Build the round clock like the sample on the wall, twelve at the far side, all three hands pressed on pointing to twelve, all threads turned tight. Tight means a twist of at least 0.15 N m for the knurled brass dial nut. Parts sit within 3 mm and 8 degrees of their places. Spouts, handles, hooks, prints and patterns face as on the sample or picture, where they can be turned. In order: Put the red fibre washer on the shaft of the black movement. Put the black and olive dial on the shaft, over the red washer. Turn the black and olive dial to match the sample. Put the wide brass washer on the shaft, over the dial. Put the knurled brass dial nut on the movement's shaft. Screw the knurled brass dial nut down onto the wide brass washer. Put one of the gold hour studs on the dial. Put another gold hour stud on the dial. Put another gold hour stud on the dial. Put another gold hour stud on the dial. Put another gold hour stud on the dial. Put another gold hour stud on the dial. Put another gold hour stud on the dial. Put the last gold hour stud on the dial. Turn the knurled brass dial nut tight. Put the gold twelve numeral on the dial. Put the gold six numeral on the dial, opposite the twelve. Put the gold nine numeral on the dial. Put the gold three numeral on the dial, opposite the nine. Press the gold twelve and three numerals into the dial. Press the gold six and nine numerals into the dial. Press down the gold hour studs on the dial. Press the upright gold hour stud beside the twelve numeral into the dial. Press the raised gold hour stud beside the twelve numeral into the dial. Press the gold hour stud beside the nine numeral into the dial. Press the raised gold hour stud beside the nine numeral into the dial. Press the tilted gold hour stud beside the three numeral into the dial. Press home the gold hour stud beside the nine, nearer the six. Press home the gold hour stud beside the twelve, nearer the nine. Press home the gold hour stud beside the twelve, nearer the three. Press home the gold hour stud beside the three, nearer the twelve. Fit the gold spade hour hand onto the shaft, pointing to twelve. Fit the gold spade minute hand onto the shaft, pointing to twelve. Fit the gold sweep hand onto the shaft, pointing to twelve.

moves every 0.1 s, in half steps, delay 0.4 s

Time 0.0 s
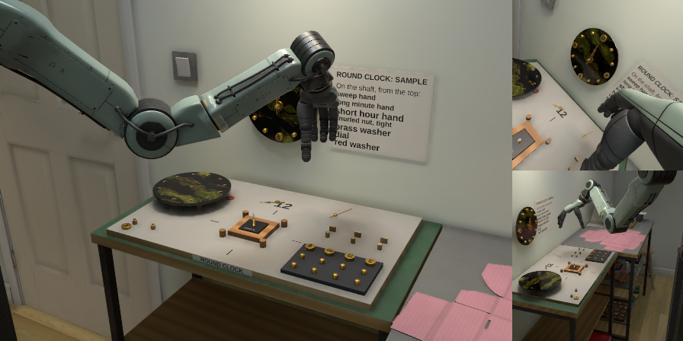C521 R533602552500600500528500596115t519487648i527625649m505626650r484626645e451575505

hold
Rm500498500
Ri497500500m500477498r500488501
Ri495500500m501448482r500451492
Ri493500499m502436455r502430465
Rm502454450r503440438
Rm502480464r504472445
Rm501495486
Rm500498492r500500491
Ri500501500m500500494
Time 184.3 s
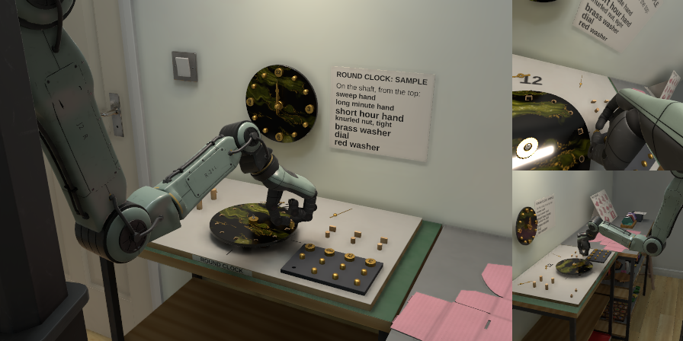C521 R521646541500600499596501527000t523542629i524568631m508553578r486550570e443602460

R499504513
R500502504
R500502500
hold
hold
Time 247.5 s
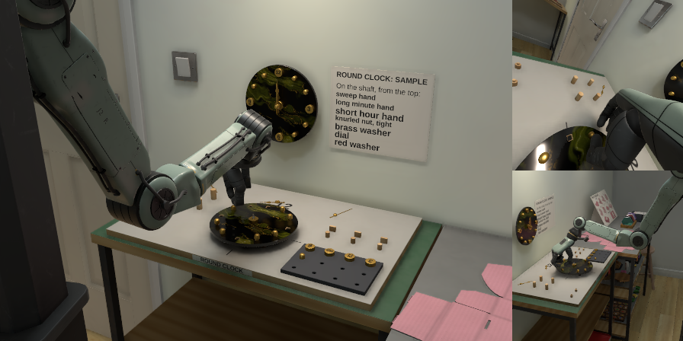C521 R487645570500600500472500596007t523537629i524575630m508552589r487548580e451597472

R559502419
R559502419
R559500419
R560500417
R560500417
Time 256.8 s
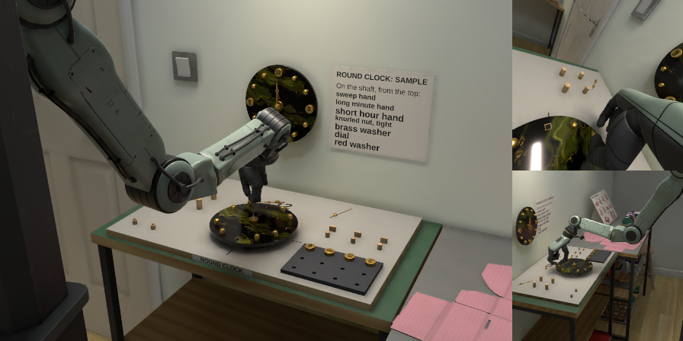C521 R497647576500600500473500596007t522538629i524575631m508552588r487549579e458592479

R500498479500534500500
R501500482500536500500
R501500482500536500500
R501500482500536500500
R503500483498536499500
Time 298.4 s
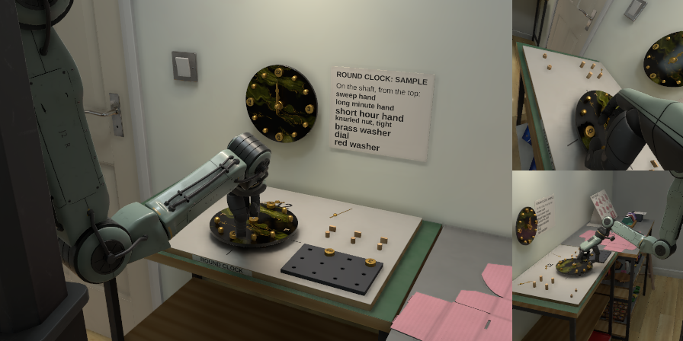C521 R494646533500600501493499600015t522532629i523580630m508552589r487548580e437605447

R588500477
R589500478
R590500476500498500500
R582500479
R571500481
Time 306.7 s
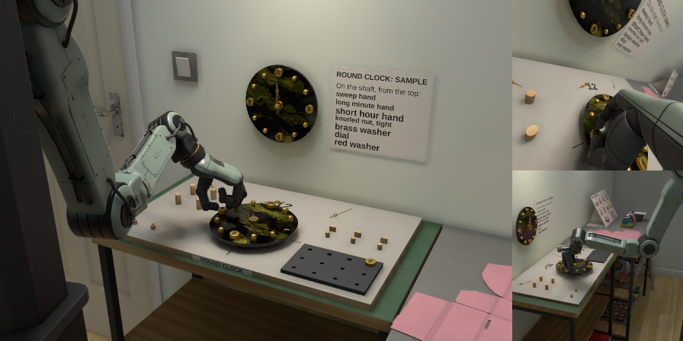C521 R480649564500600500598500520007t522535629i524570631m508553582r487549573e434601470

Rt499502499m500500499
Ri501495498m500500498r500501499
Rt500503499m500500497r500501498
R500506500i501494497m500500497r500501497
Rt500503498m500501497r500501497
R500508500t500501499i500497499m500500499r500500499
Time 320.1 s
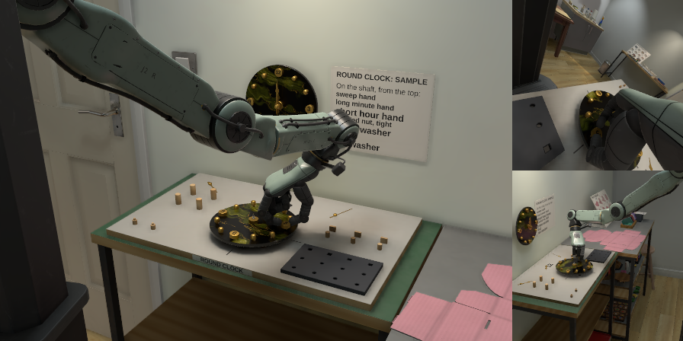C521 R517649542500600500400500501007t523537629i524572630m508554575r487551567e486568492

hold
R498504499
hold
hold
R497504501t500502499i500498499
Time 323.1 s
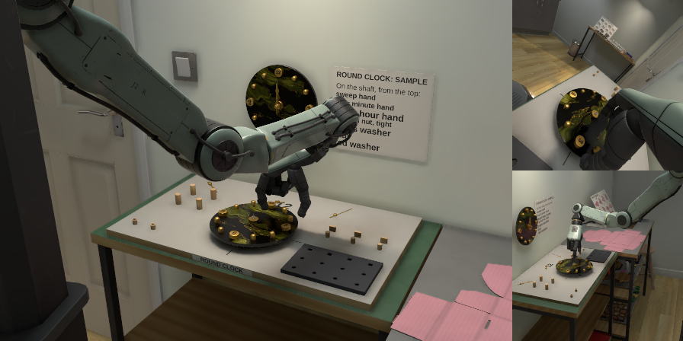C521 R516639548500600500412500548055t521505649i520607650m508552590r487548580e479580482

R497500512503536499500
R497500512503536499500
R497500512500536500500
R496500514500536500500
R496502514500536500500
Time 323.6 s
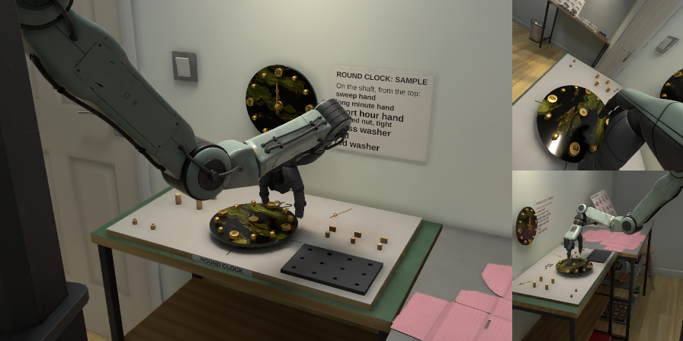C521 R515638551500600499434500575061t520502648i520611650m508552590r487548580e473587476

R496502514501532498500
R498502515501526498500
R497506512500518500500
R499508509500510500500
hold
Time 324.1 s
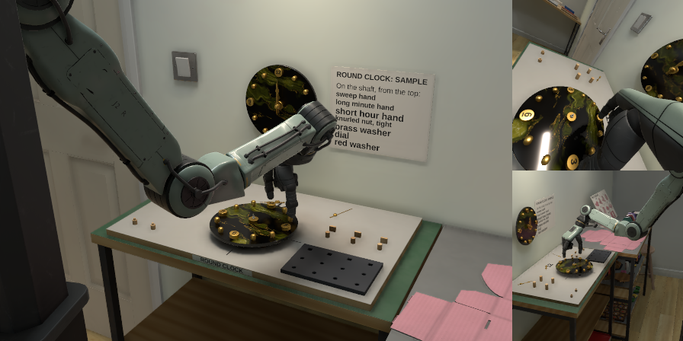C521 R515639555499600500464500593061t520502648i520611650m508552590r487548580e466592472

hold
hold
R500510500
R500522500
R500524500500502500500
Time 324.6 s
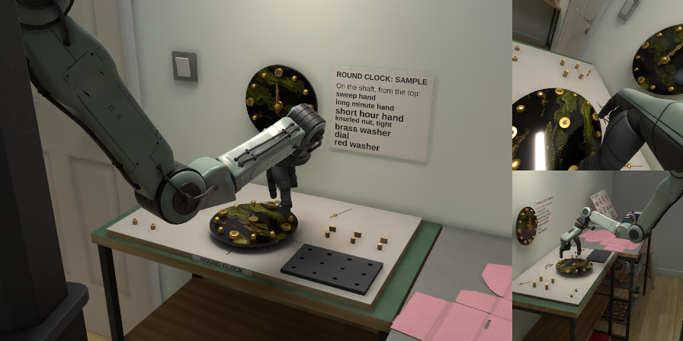C521 R514640557500600500475500597061t520502648i520611650m508552590r487548580e464593472

R500520500
R499518502
R497522501498500499500
R498530499497498498500t500501501
R498536499496498500500
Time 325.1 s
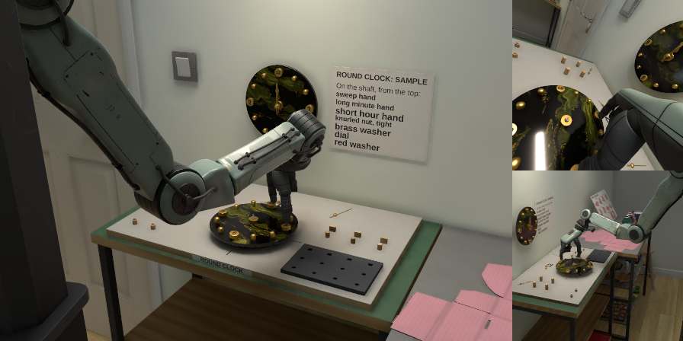C521 R515644557500600500476500597061t520502648i520611650m508552590r487548580e464593471

R498542499493500500500i500499500
R497548501491500499500
R497552498t500503500
R496552495t499505500
R497552494
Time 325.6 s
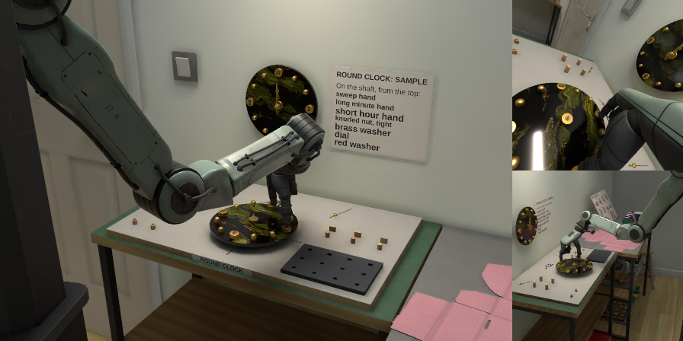C521 R515645558501600500475500597063t520500649i519611650m508552590r487548580e464592472

R500552493t499506501
R503552495t500506501
R503552499493502500500
R500552500495502501500t499506501i500498502
R497552498497500501500
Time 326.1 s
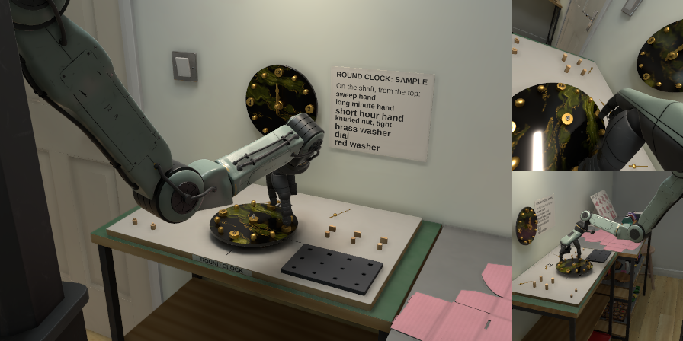C521 R515645558501600500475500597063t520500648i519612649m508552590r487548580e464593472

R496552495499500502500
R494552494501502503500t498508501i499499500
R498552492
R501552491502500501500
R503552495t500508501i500499500
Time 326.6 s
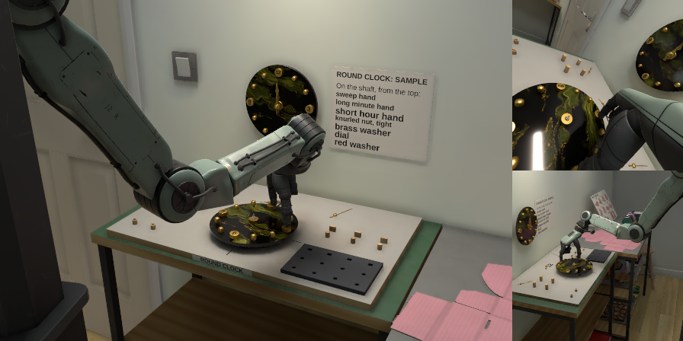C521 R515645558501600501475499597063t520499649i520610651m508552590r487548580e464593472

R504552498i500498500
R500552500
R497550501501500503500t499508501
R496540500499500502500i499497500
R497530498499500502500t499509501
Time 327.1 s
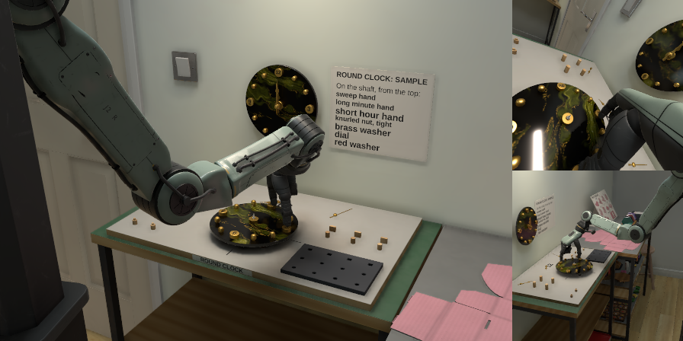C521 R515645557501600501476499597062t520501649i520612650m508552590r487548580e464593472

R498518499i499497500
R498508499i500496500
R498498499t500509500
R498488499t500507500
R500476500t500502500i500501500
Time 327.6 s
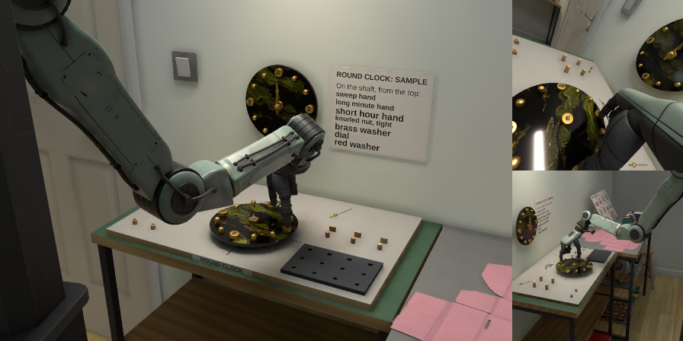C521 R515645557500600500476500597062t519501649i519612650m508552590r487548580e464593472

R500470500t500494500
R500482500t500493499i500502500
hold
hold
R500500500
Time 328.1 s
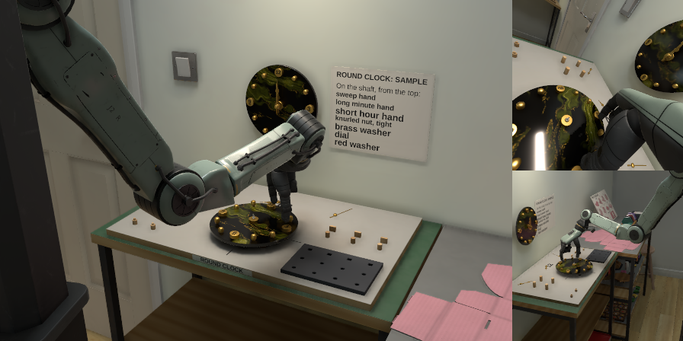C521 R515641557500600500476500597053t519509649i519609650m508552590r487548580e464593471

R496500500
R481500496
R464502490t501499500
R444500485500498500500
R428500481500496500500
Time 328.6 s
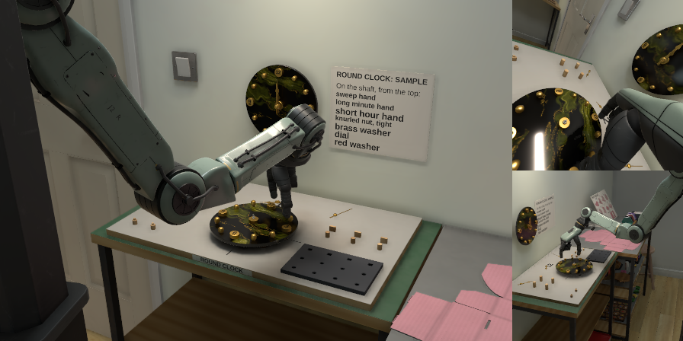C521 R514640557500600500476500597060t519502648i519610650m508552590r487548580e464593471

R422502480
R421502481500498500500
R428502484499498502500
R441502486499498502500
R459502490
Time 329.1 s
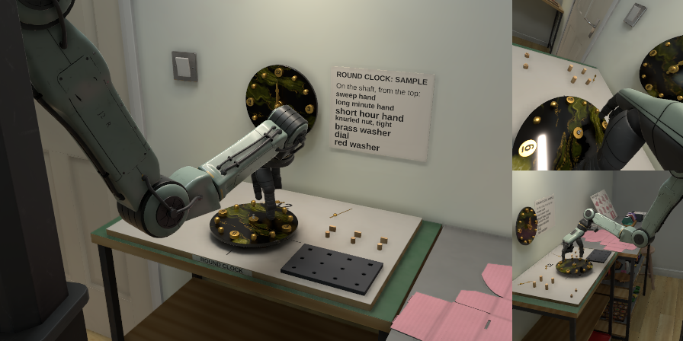C521 R501640554500600501474500597061t520502648i519610650m508552590r487548580e452599464

R475500492499498502500
R488500497
hold
hold
hold
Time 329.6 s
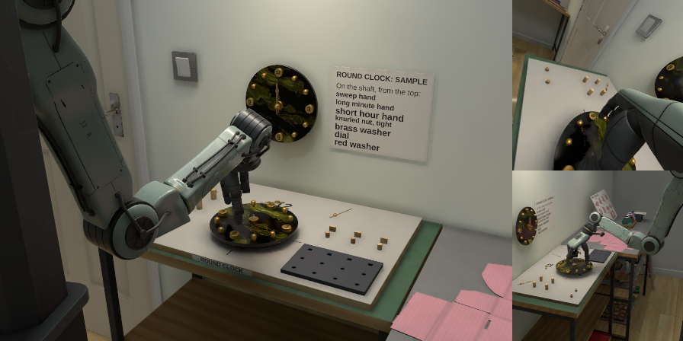C521 R484640550500600500473500596061t520501648i519610650m508552590r487548580e444603458

hold
hold
hold
hold
hold
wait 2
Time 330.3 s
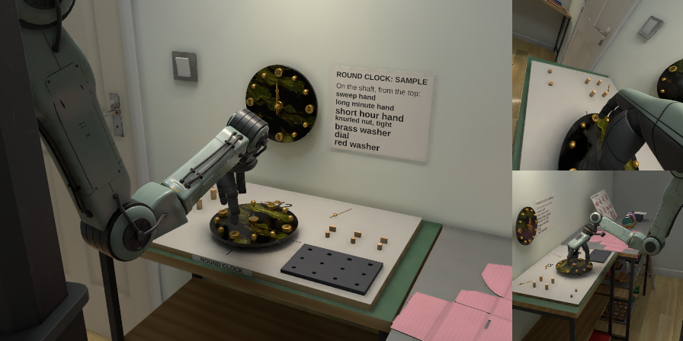C521 R484640550500600500472500596061t520501648i519610650m508552590r487548580e444603458

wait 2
R500510500
R500520500
R499524497
R500520500
R500520500
R500522500498500499500
R500528500497500498500t499500501
R500536500
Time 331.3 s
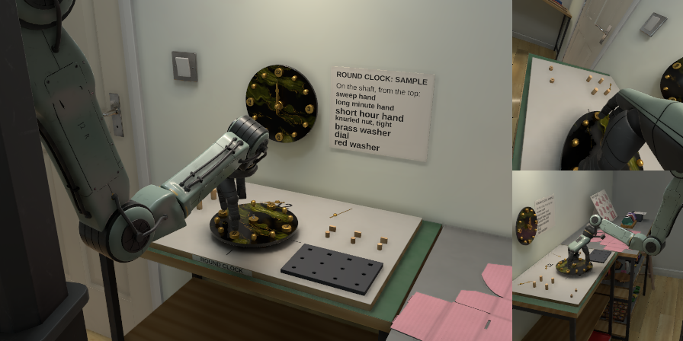C521 R484644550500600500472500596061t520501648i519610650m508552590r487548580e443603457

R500542500494500499500t499502501
R500548500491500499500
R499552497491500499500t499504501
R497552494i501502501
R500552493t498505500i501502501
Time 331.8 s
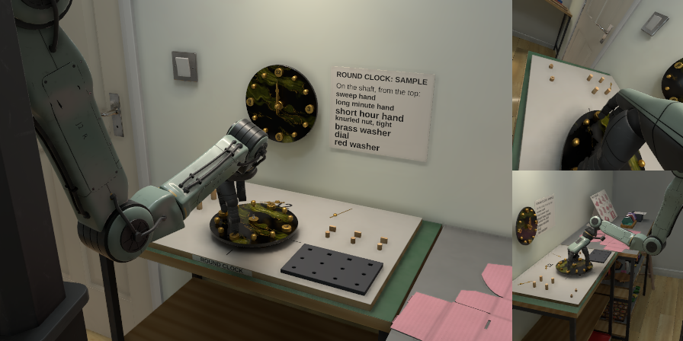C521 R484645550501600500472500596063t520499649i519610650m508552590r487548580e443603458

R502552492t498505500i501502501
R503552495t498505500
R503552499493500500500
R500552500496500500500
R497552501497500501500t497505500
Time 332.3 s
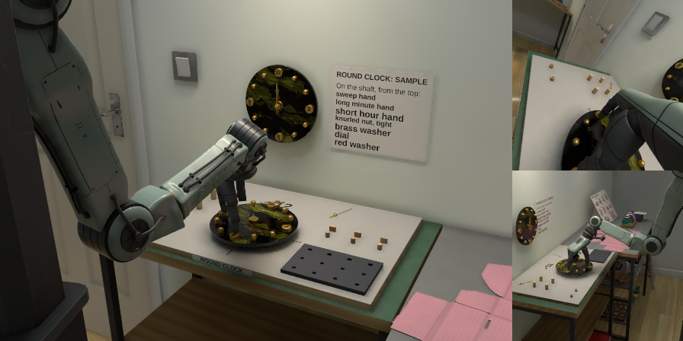C521 R484645550501600500472500596062t520501649i519611650m508552590r487548580e443603458

R495552497499500502500
R497552494500500500500
R500552493502500501500t497507501
R502552492t497507501i500502499
R503552495
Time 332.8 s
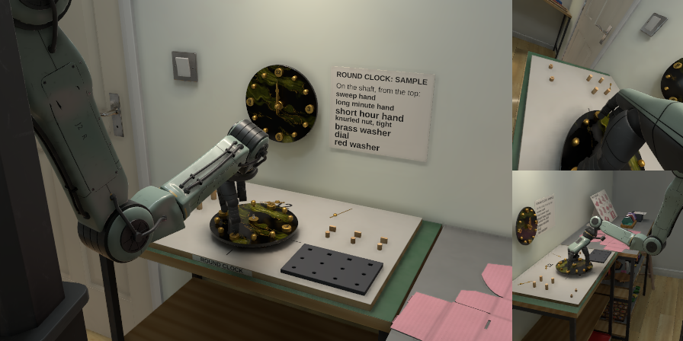C521 R484645550500600501473499596062t520500648i519610651m508552590r487548580e443603457

R503552499t497506501
R500552500i500499500
R497550501502498501500
R497540501
R498528499499500502500t496507501i500499501
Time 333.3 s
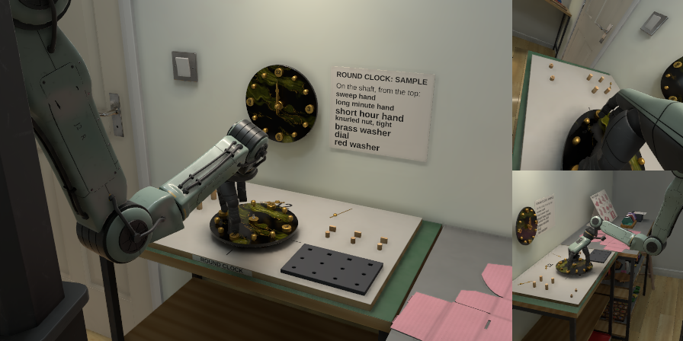C521 R484645549500600501473500596062t520501648i520612649m508552590r487548580e443603457

R498518499
R500508500
R500498500
R499490502
R500476500t501500500i500499500
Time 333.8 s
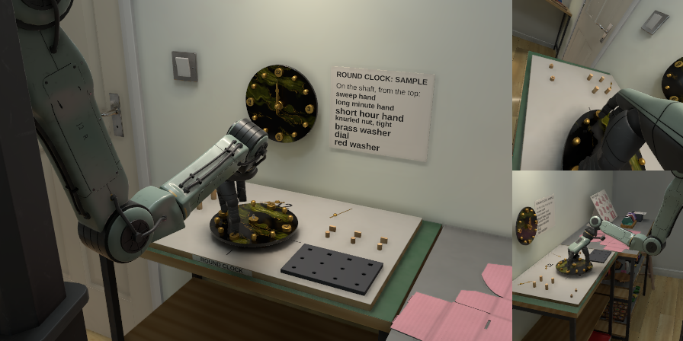C521 R484645550500600500473500596061t519502649i519611650m508552590r487548580e443603457

R500470500t503496500
R500480500t503495500
hold
hold
hold
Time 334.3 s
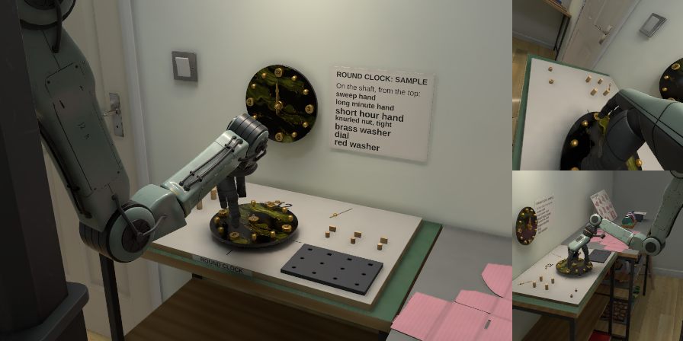C521 R484641550500600500473500596056t517506649i520610650m508552590r487548580e443603458

hold
R502500497500492500500t500496500i500504500
R505500496500484500500t500492500i500507500
R510502494500478500500t500490499i500510499
R513502494500474500500t500490498i500510498
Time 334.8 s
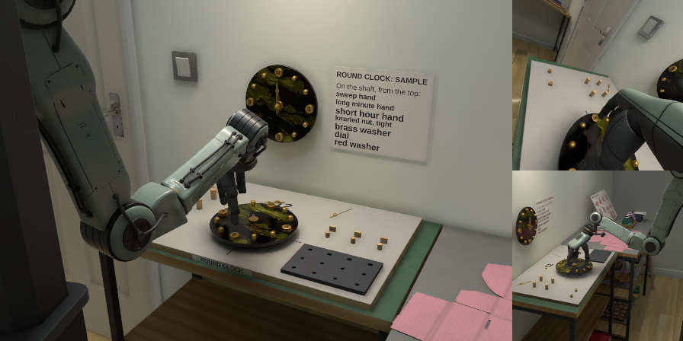C521 R484640550500600500473500596060t519502649i520610650m508552590r487548580e443603458

R513500494502470501500t500492498i500508498
R512500491502468501500
R512500491500468500500
R514500492500470500500
R513500494499470502500
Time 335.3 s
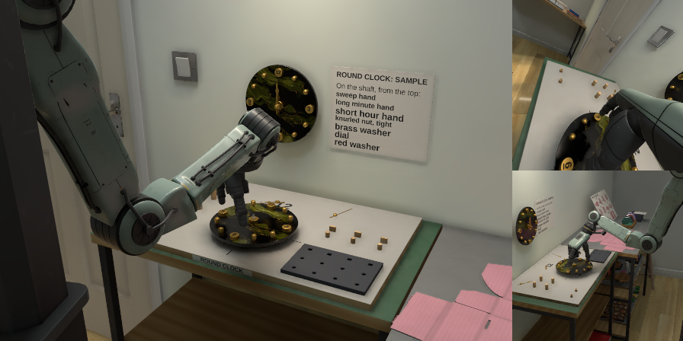C521 R486640548500600501452499588080t519489648i519623648m508552590r487548580e449601462

R511500493499468502500
R512500491500468500500
R512500491500470500500
R511500493500474500500
R510500494500478500500
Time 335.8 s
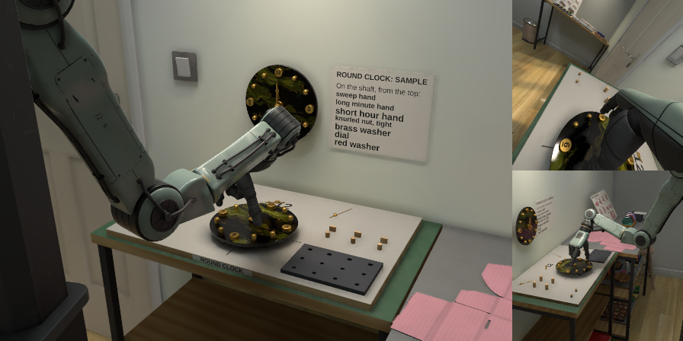C521 R490640546499600501428499570083t519487647i519625648m508552590r487548580e456597468

R506500497500484500500
R504500498498490499500
hold
R500500500500498500500
hold
